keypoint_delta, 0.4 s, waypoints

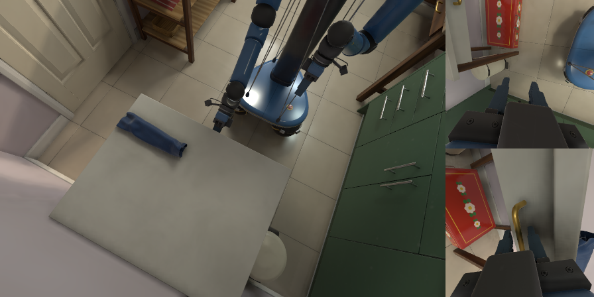R 24 825 296, -39 49 -78, -22 -87 -44, 31. L 371 685 469, -20 93 -32, 49 38 79, 40. Base. Camera 1521, 8 95 30, 100 -8 0

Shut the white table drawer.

R508492515498493497500500502 L499499499502501503502503502 B501500500
